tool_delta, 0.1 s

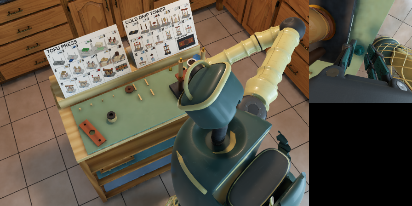R 146 1564 1057, 0 100 -1, 49 -1 -87, 33. Base. Camera 1627, -5 83 55, 100 6 0

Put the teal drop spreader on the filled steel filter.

R500499515500500500500 B500500500
